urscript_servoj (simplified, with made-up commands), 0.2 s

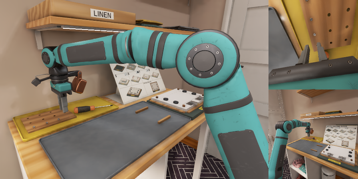R joints -50 21 76 0 83 106, 583 615 64, 0 -1 -100, 83 55 0, 24. Base. Camera -92 430 352, 94 -18 -30, -19 -98 1
servoj([-0.8682, 0.3706, 1.3342, -0.0065, 1.4400, 1.8553])
rq_move(200)
set_base([0.000, 0.000, 0.0000])

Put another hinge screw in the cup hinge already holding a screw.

servoj([-0.8913, 0.4035, 1.3187, -0.0018, 1.4188, 1.8781])
set_base([0.000, 0.000, -0.0003])
